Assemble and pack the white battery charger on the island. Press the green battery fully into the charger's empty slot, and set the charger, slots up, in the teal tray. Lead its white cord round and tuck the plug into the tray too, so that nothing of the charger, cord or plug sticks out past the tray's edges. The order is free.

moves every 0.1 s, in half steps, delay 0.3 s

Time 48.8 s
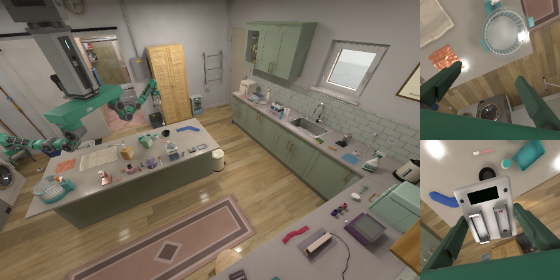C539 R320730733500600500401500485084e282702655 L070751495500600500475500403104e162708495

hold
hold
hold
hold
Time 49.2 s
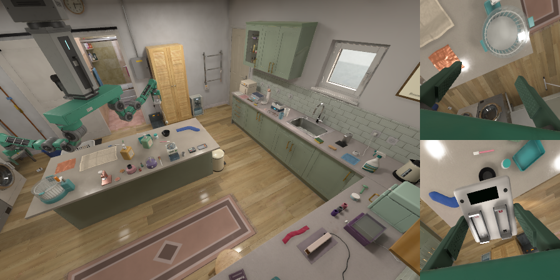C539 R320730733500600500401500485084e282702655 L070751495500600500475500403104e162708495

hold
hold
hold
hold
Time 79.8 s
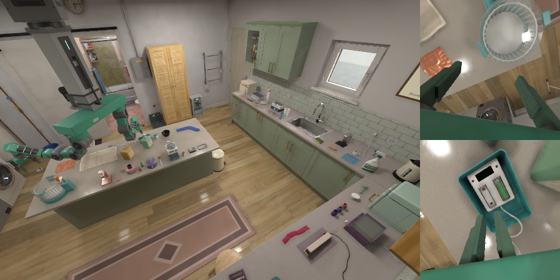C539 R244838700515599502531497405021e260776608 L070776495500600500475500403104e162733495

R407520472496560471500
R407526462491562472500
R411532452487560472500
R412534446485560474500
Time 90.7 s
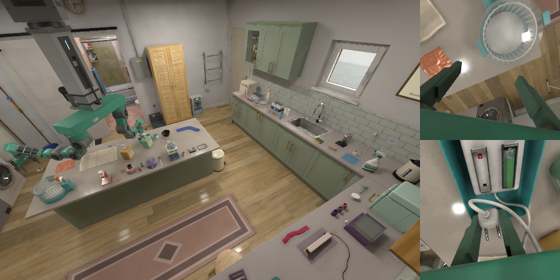C539 R239848693481597482565498424031e260772611 L070776495500600500475500403104e162733495

R519478546491582492500
R521478544491582494500
R521476544491584494500
R521478544489582496500
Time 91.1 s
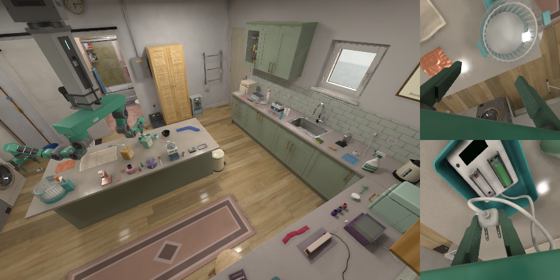C539 R242844701479597488518492402031e260772614 L070776495500600500475500403104e162733495

R521478544489584498500
R522478546488584501500
R525478546488584501500
R526480545488584501500
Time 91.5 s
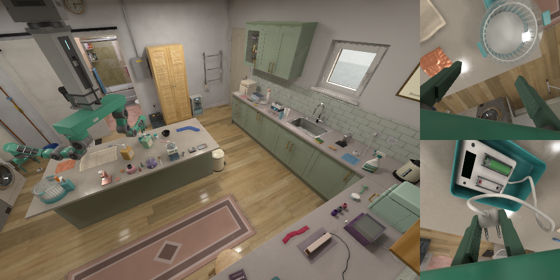C539 R246839711477597494456485411031e260773620 L070776495500600500475500403104e162733495

R530480547491582502500
R536484548492584503500
R544486552495584504500
R552490553497584502500
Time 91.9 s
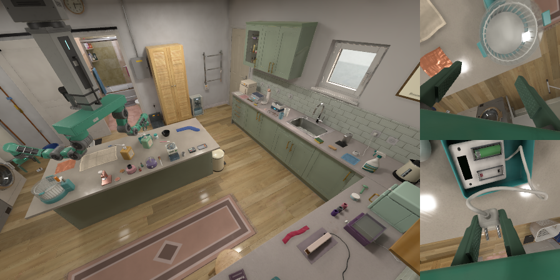C539 R251835720475597501416479450031e261773625 L070776495500600500475500403104e162733495

R564496552498582501500
R574502549497578500500
R582506546498568497500
R587512542498558494500
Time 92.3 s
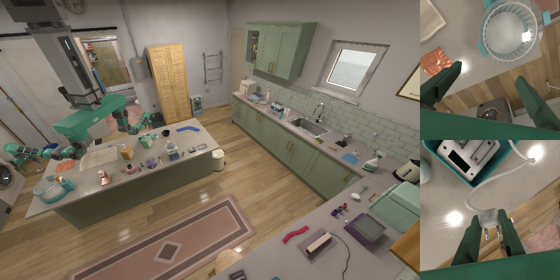C539 R261833731477597512403476504031e263773630 L070776495500600500475500403104e162733495

R589518536497544490500
R589524528496532488500
R590528523495518486500
R583532520495504486500
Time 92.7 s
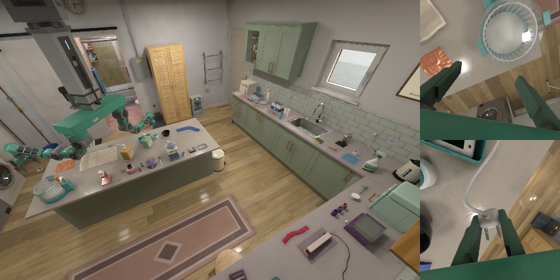C539 R275835739485597517411479540031e265772635 L070776495500600500475500403104e162733495

R565534516495484486500
R545532514494468489500
R524526509492462493500
R512518506494466495500
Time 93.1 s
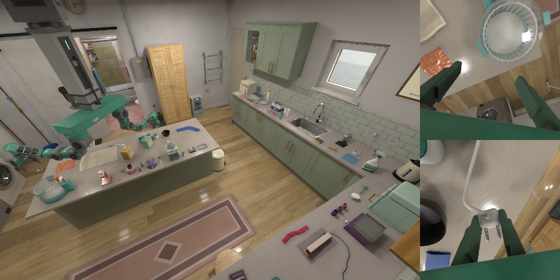C539 R292841744495599515414488549031e269769643 L070776495500600500475500403104e162733495

R502508503496480498500
hold
R500500500
hold
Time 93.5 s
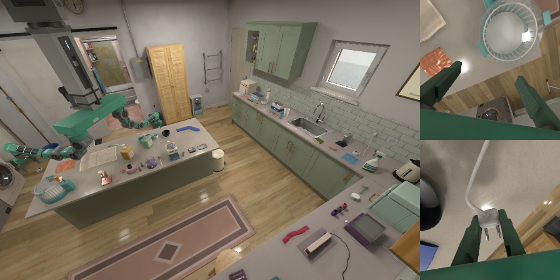C539 R297846746497599510404494528031e272766650 L070776495500600500475500403104e162733495

hold
R489498488490494500500
R478496474477484500500
R460490453457472500500
R449488436443460498500
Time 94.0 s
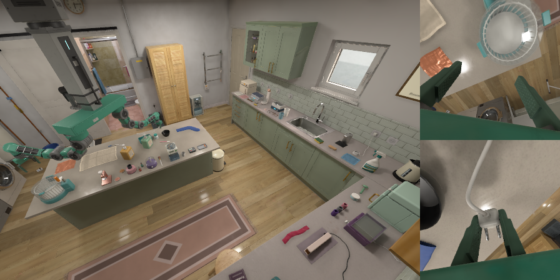C539 R296846746496600509404494527031e272766651 L070776495500600500475500403104e162733495

R442484429436450495500
R444482432438442491500
R450482443449434488500
R456486455462426486500
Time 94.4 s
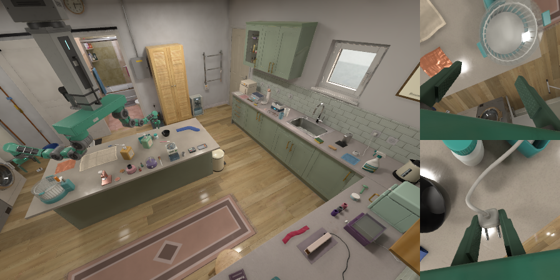C539 R289845736500598480400501506031e271761657 L070776495500600500475500403104e162733495

R460490467472420486500
R463494478480416487500
R467496492488416491500
R467498500494414495500
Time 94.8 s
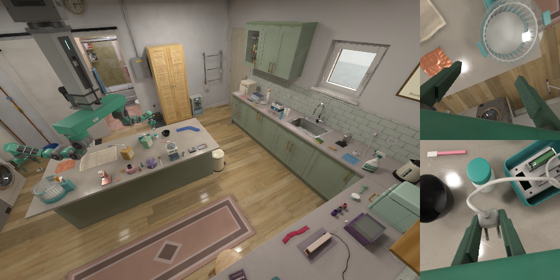C539 R280842725525587457409506460031e263754665 L070776495500600500475500403104e162733495

R468500504499414498500
R468500507500414500500
R468502507498416501500
R465502504497414502500
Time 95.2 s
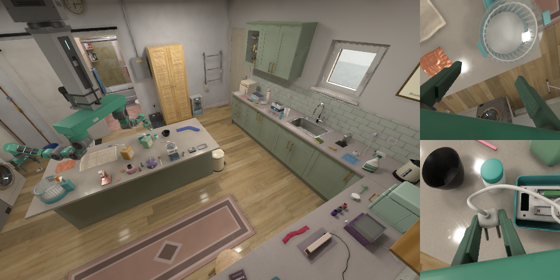C539 R273841724551582473446506416031e254758654 L070776495500600500475500403104e162733495

R465504494494414502500
R467508480493416498500
R474510459491428494500
R483512440488440491500
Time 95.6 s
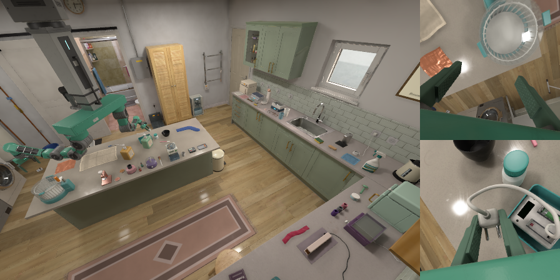C539 R266841725556582505502504400031e253765635 L070776495500600500475500403104e162733495

R490516420485458494500
R488520411482470499500
R474522415473480518500
R455522424466484538500
